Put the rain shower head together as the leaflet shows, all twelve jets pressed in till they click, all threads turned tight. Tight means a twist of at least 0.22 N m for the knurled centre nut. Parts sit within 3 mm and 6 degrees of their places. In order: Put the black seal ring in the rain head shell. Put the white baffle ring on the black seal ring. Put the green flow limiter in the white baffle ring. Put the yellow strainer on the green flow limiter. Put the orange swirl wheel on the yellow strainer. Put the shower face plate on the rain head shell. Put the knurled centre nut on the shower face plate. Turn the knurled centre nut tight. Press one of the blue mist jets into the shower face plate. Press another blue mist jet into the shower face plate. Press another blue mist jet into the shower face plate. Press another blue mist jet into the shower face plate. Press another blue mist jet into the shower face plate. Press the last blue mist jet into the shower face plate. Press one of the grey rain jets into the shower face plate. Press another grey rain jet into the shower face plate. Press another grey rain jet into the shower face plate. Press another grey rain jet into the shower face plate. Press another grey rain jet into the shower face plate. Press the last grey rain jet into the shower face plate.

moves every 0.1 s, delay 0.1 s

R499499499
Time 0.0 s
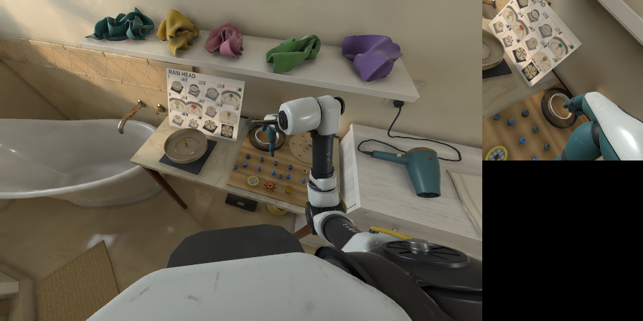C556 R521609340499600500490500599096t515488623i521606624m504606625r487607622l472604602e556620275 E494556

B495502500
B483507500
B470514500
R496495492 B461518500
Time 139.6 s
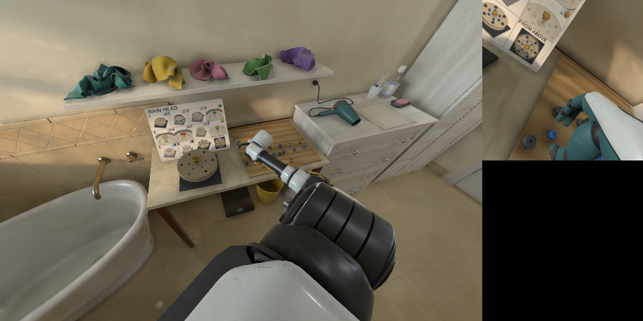C548 R511665402500600500483500599036t515522624i523572625m506572625r490540566l479539560e556612308 E453548

hold
hold
R500499501
hold
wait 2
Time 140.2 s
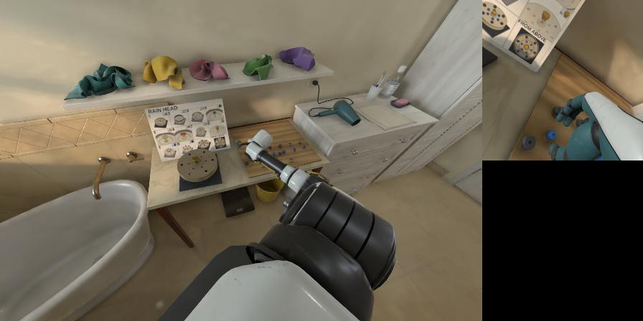C548 R512665403500600500483500599036t515522624i523572625m506572625r490540566l479539560e555612308 E453548

R500507500t500504500i500495500m500496500
R501515501
R501517500t500504500i500495500m500496500
R500512499t500504500i500495500m500496500
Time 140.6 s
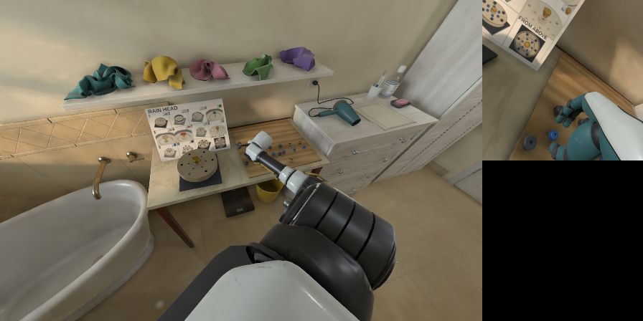C548 R512669403500600500483500599028t515525624i523567625m506569625r490540566l479539560e552614307 E453548

R499506499i500495500m500496500
Rt500503500i500495500m500496500
Rt500504500i500494500m500496500
Rt500504500i500494500m500496500
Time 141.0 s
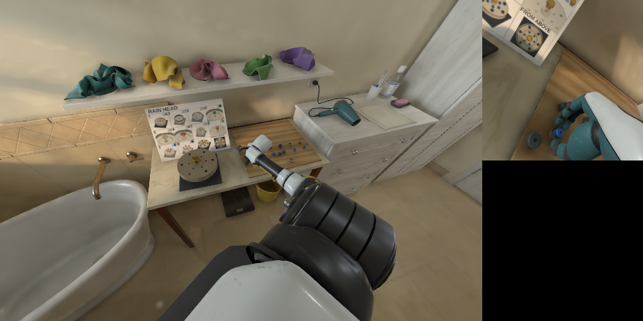C548 R512672403500600500483500599019t515529624i523561626m506564625r490540566l479539560e551615307 E453548

Rt500504500i500494500m500496500
Rt500504500i500494499m500496500
Rt500502500i500499499m500496500
Rt500499500m500495500
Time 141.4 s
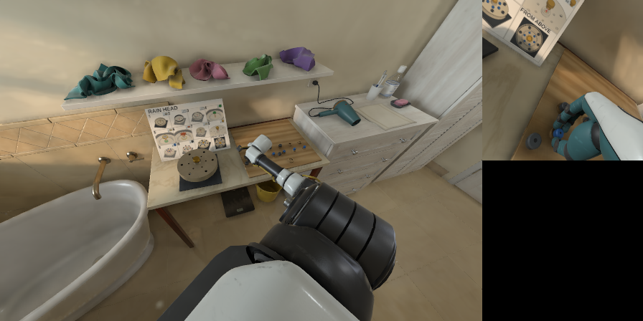C548 R512672404500600500483500599011t515532625i524556626m506559625r490540566l479539560e551615307 E453548

Rt500501500i500498500m500501500
Rt501512497i499493498m500497498r500500499l500500499
Rt502520493i498490496m499493496r500500497l501500497
Rt502520493i497490496m499491496
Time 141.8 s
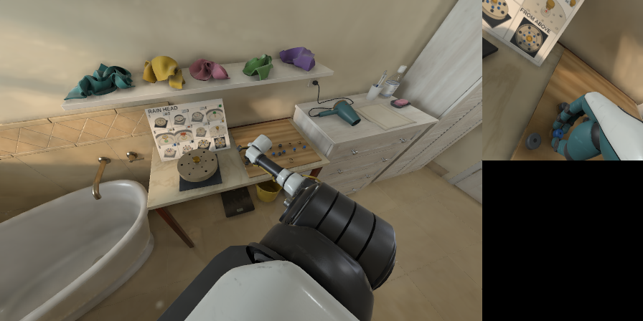C548 R512672403500600500483500599008t515533624i524555626m506558625r490540565l479539559e551615307 E453548

Ri497489496r500500497l501501497
R499495499t503519494m500491496r500500497l501500497
R500489499t503519493l500500498
R497484499r500500497l500500498
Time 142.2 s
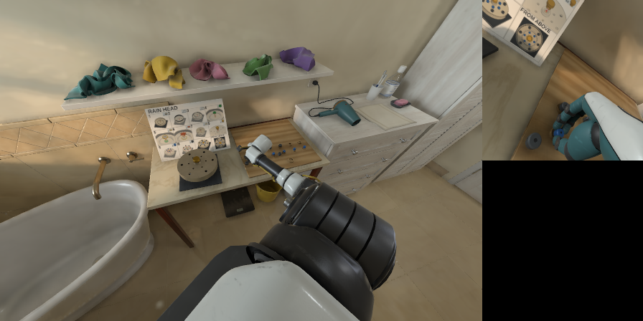C548 R512671403500600500483500599007t514535624i524555626m506558625r490540561l479539555e552614307 E453548

R490482497l500500498
R479481494i497488495r500501497l500501498
R469482491l500501498
R460482488
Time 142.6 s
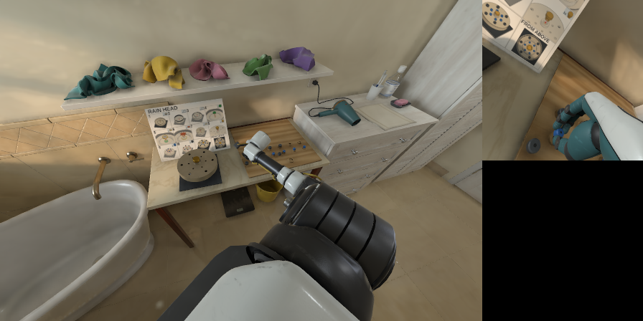C548 R506665402500600500483500599007t514535624i524556626m506558625r490540558l479540553e550615307 E453548

R453480487r499501499l500501499
R449478486
R449477486
R449477485r500502499l500501499
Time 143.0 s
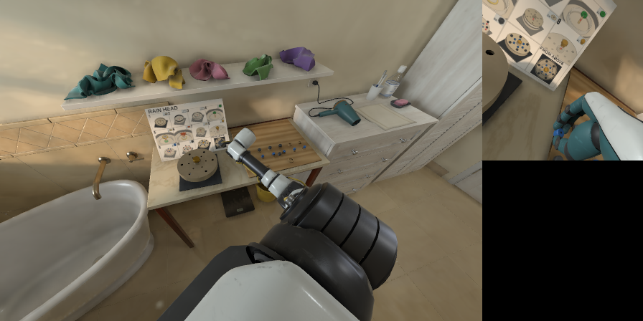C548 R487657397500600500483500599007t514535624i523556626m506558625r490541557l478541551e533621306 E453548

R449478486
R448479485
R449481485
R449482485
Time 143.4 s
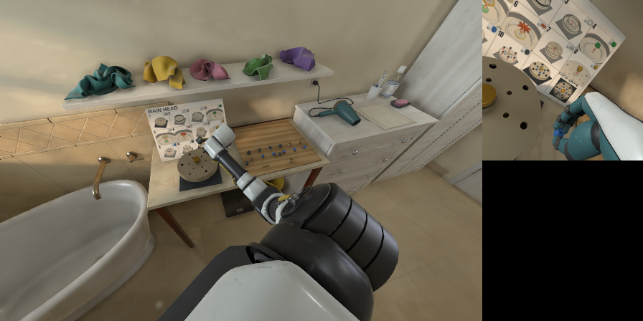C548 R467649392500600500483500599007t514535624i523556626m506558625r490543556l478542551e512623303 E453548

R448483485
R447487485
R447496484
R452505486
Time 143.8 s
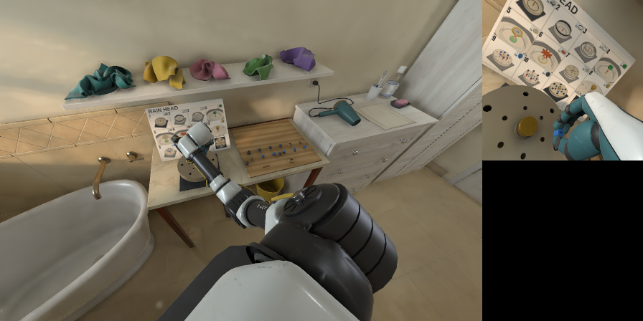C548 R445643386500600500483500599007t514535624i523556626m506558625r490543556l478542551e491619299 E453548

R460513488
R472518491
R482520493
R491516496
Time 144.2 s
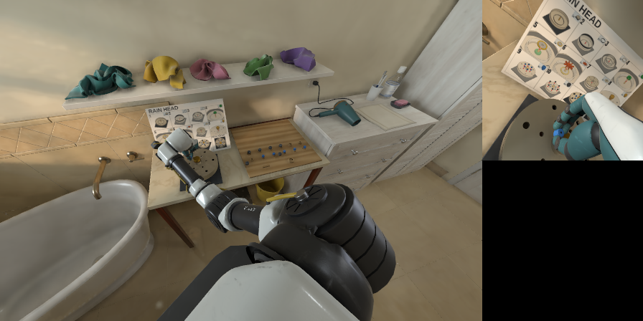C548 R430650382500600500483500599007t514535624i523556626m506558625r490543556l478542551e483616296 E453548

hold
hold
hold
hold
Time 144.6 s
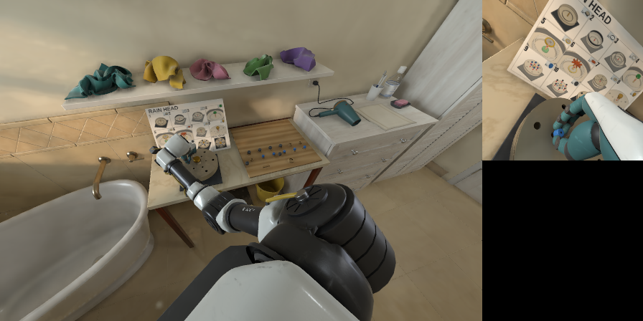C548 R429653382500600500483500599007t514535624i523556626m506558625r490543556l478542551e482616295 E453548

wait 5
R500500499
R500503499
R500504499
R500505499
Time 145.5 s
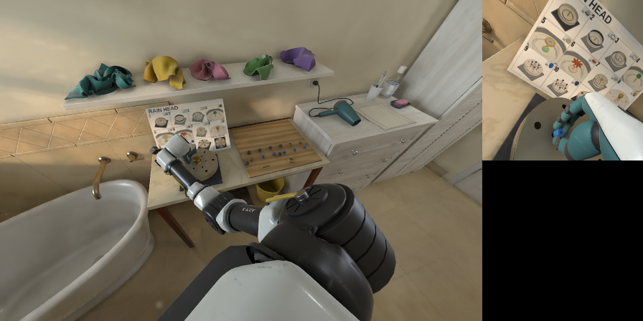C548 R429654382500600500483500599007t514535624i523556626m506558625r490543556l478542551e483616295 E453548

R500504499
R501505499t503520493m499490495
Rt504523491i497486494m499489494
Rt504525490m499488494
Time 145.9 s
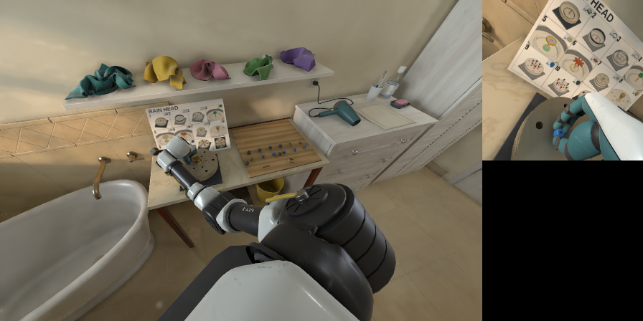C548 R428656383500600500483500599007t514535624i523555625m506557624r490543556l478542551e482616296 E453548

Ri497486494
R501503499
Rm500489495
R501505499
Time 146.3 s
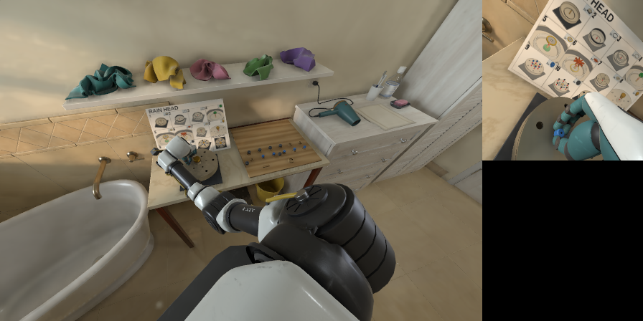C548 R428656383499600500483500599006t514535624i523555625m505557624r490543556l478542551e483616296 E453548

R501508499
R501511498
R501513498
R501514499
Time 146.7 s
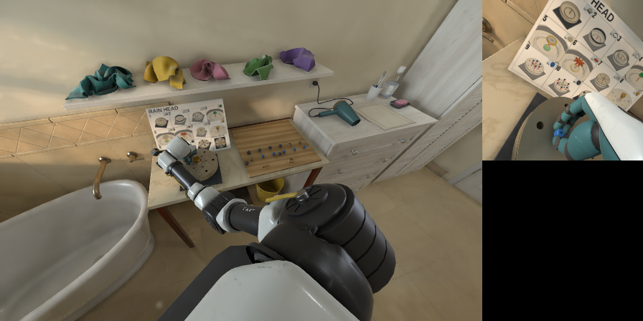C548 R428656383499600501483499598006t515534624i523555625m506556624r490543556l478542551e482616296 E453548

R501512499
hold
hold
R501509499t502514496i499493498m500495498
R501505499t500501500i500501500m500499500
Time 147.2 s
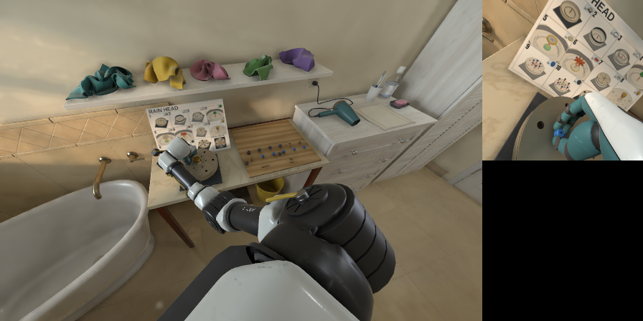C548 R428657384499600501483499598007t515534624i523555625m506556624r490543556l478542551e482616297 E453548

R501502499t500498500i500502500m500502500
R501497498t500496500i500504500m500504500
R501491499t500491500i499511500m500510500r500499502l500499501
R500485501502500500500t500491500i500513500m500512501r500497503l501497503
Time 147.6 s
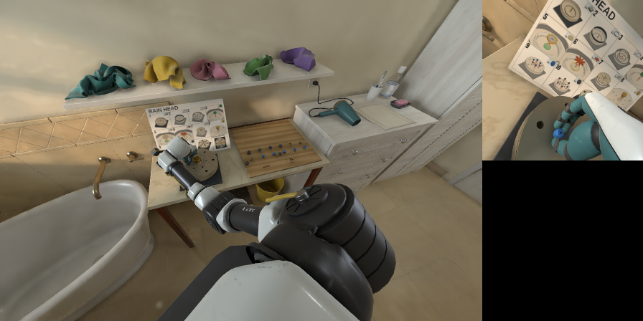C548 R429656382500600500483500599017t515529624i523561626m506562625r490543556l478542551e483616295 E453548

R499484507507500501500t500496500i501509500m500507501r500498506l500499504
R498488511510500502500i501502500m500502500r500499504l501499503
R499496509t500502500m500499500l501499505
R500502504503500501500r500500502
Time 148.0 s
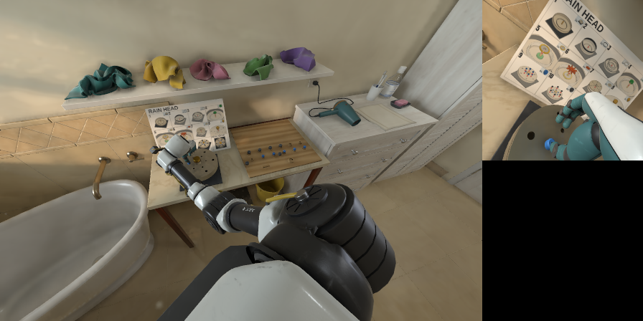C548 R428652387498600509483491598029t515525624i523569626m506568625r490540561l479539556e483616296 E453548

R500507500r500500502l500500504
R500510499r500500502l500500502
R501510498r500500502
Rr500500502
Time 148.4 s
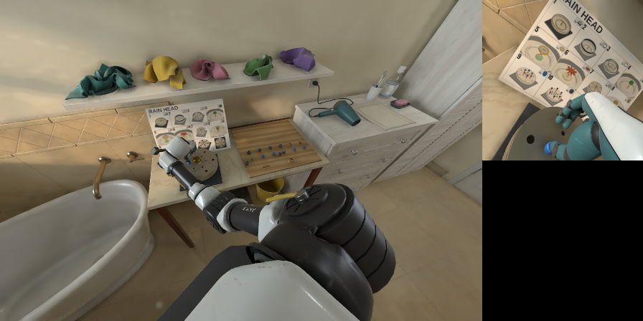C548 R428653388497599510483489598027t514526624i523568626m506568625r490540564l479539559e483616297 E453548

R501502499t501500500r500500502
R501494499
R504486500t500499501
R509479501501499500500
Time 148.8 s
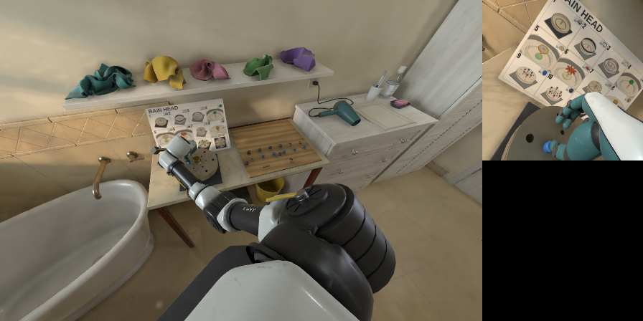C548 R429651387498600510483490598027t515526624i523568626m506568625r490540566l479539560e483616296 E453548

R522480503500497500500
R536484505499495499500
R547491508499493499500
R552496510499492500500
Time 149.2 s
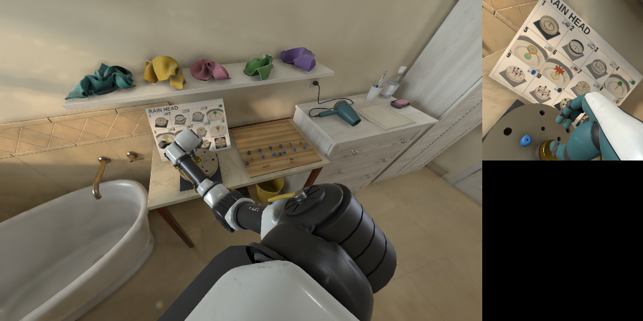C548 R442645390498600509477491597027t515526625i523568626m506568625r490540566l479539560e494620299 E453548

R554503511498492500500
R554508510498492499500
R554511510498492499500
R554511510498492500500
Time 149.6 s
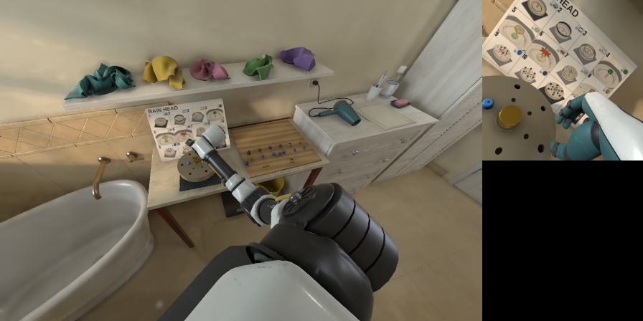C548 R464649394498600506465493594027t515526625i523568626m506568625r490540566l479539560e517623304 E453548

R554511510499492500500
R554511510499492499500
R554512510499492499500
R554511511498492500500
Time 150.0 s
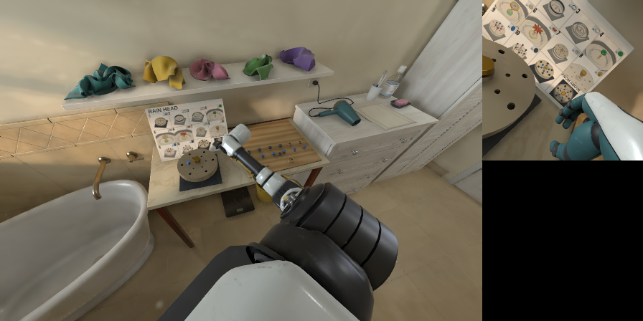C548 R486654399498600504455495589027t515526625i523568626m506568625r490540566l479539560e542617309 E453548

R554512511498492500500
R554511511499492499500
R554512510499492499500
R553511510499493499500
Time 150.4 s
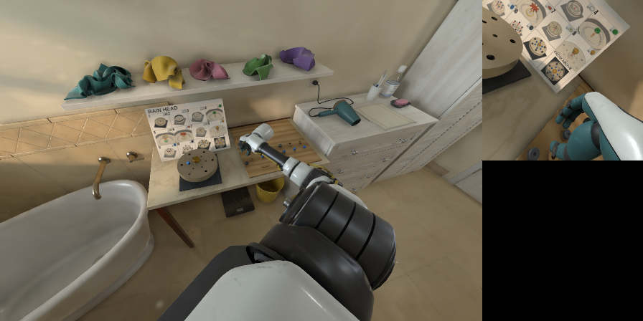C548 R508660403499600502444498583027t515526625i523568626m506568625r490540566l479539560e561604312 E453548

R547510509499493499500
R540508508499494499500
R532506506499495500500
R525504504500496500500
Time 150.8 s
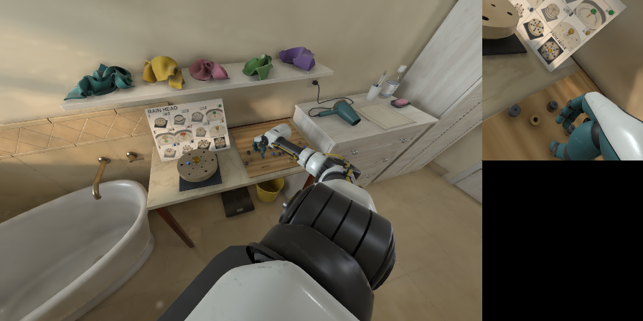C548 R525664407499600500437499578027t515526625i523568626m506568625r490540566l479539560e567596315 E453548

R515502502
hold
hold
hold
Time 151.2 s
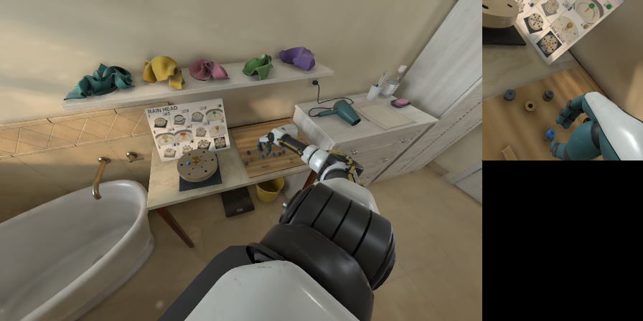C548 R529665408499600500436499577027t515526625i523568626m506568625r490540566l479539560e567595315 E453548

hold
hold
R498498498
hold
hold
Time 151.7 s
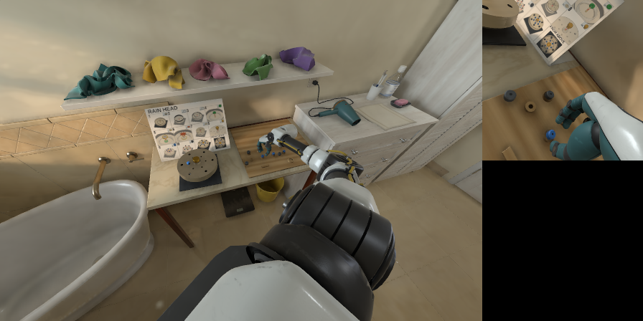C548 R529665408499600500436499577027t515526625i523568626m506568625r490540566l479539560e567595315 E453548

hold
R498507499t500507500i500494500m500495500
R498514499
R497516499t500507500i500494500m500495500
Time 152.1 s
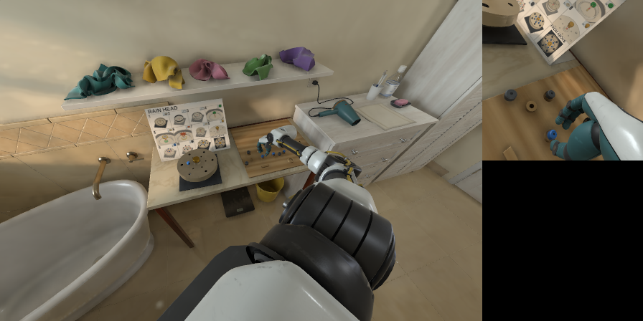C548 R529668408499600500436499577018t515531625i523564626m506564625r490540566l479539560e565598315 E453548

R498512499t500506500i500494500m500495500
R499507498t500506500i500494500m500495500
R500501498500500499500i500494500m500495500
Rt500503499i500497500m500499500
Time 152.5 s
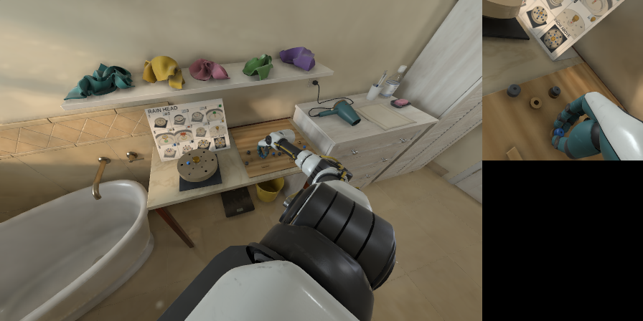C548 R528672408500600500436500577009t515535626i524558626m506560626r490540566l479539560e562600315 E453548

Rt501513495i499495497m500495497r500500499l500500499
Rt502523491i498491496m500491495r500500497l501500497
Rt503529487i497487494m499487493
Rm499486494r500500497l501501497
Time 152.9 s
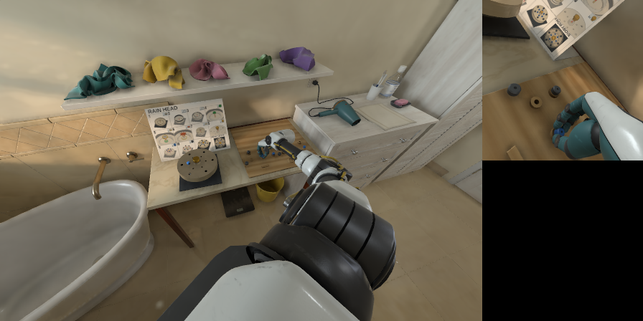C548 R529672408500600500436500577006t516537624i524557625m506560625r490540564l479539557e562600315 E453548

Rr500500497l501501497
Rt501519493i498491497m500490496r500500497
R499495499t501518493r500500497l500500498
R499489499r500501497l500500498
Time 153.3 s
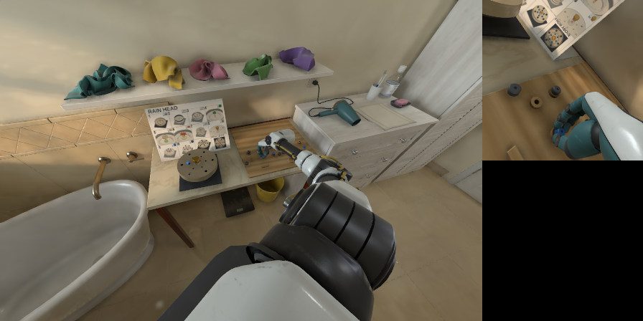C548 R528672408500600500436500577006t516537624i523557626m506560625r490540560l479540554e562600315 E453548

R496484497500499500500i499490496l500500498
R489482495500497500500
R479484491500494500500r499501498l500501499
R469485488500492500500
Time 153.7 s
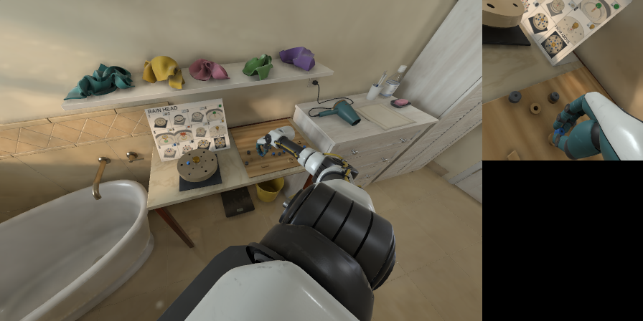C548 R524666406500600500433500574006t516537624i524556625m506560625r490541558l479540552e565597315 E453548

R460485484500489500500
R453485481500487500500i498493498m500489495r500501499l500501499
R450483480500486500500
R449484480499486500500
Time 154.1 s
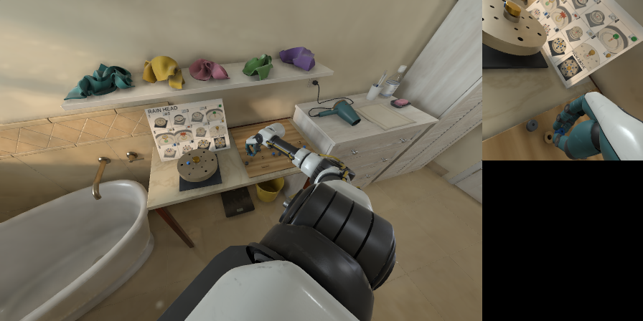C548 R507660400500600500421500561005t516538624i524555625m506560626r490542556l478541551e562601314 E453548

R449483481499486501500
R449483480500485501500
R450483480500485500500
R450484480500486500500
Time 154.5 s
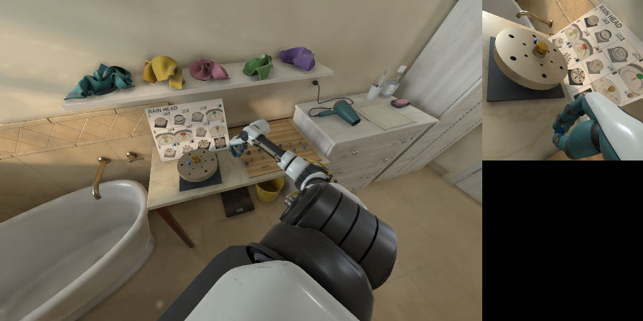C548 R486654392500600500410500544005t516538624i524555625m506560626r490542556l478542551e550608315 E453548

R449484481500486500500
R449484480500486500500
R449485480500486500500
R449487480500486500500
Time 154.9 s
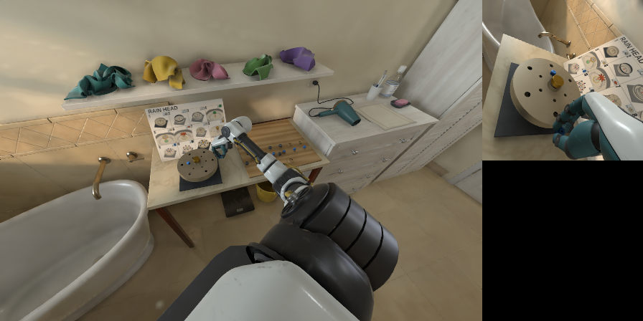C548 R465648384500600500403500525005t516538624i524555625m506560626r490542556l478542551e532614315 E453548

R449489480500485500500
R449489479500485500500
R453495481500487500500
R461506484500489500500t500518493i498493497m500488494r500501500
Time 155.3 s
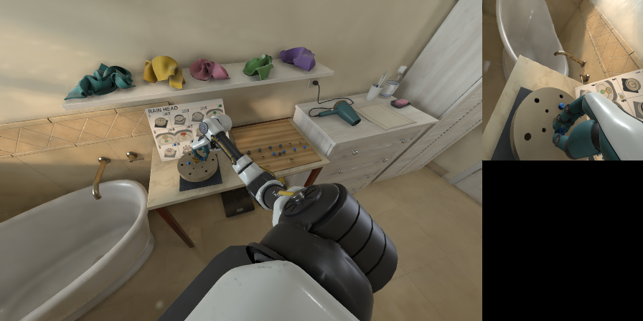C548 R445645377500600500400500505005t516538624i524555625m506560626r490542556l478542551e511615313 E453548

R472515488500492500500
R482518492500495500500
R491515495500497500500
R497507497
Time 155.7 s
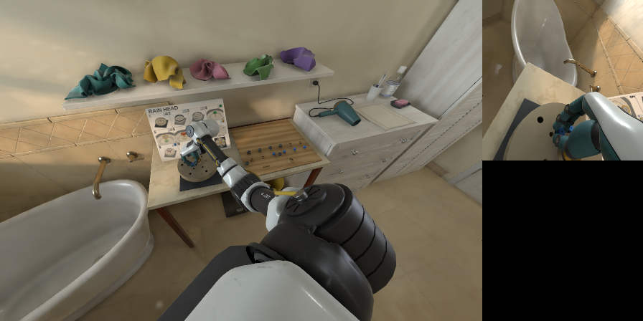C548 R436652374500600499400500496005t515538624i524555625m506560625r490543556l478542551e502614311 E453548

hold
hold
hold
hold
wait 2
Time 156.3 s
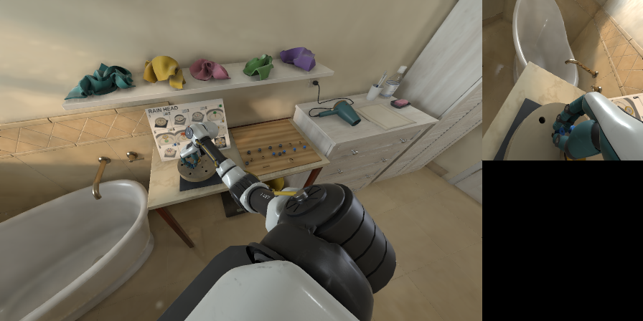C548 R436653374500600500400500496005t515538624i524555625m506560625r490543556l478542551e502614311 E453548

R501498499
hold
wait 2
R501501498
R501504498
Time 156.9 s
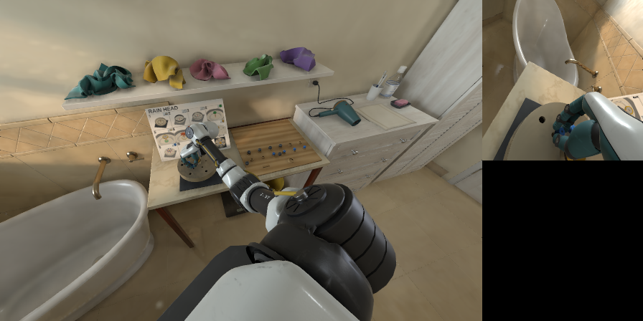C548 R437653374500600500400500496005t515538624i524555625m506560625r490543556l478542551e502615311 E453548

R501505498
R500504498
R501504499t502519493m499486493
R501505499t502521492i497492497m499485493
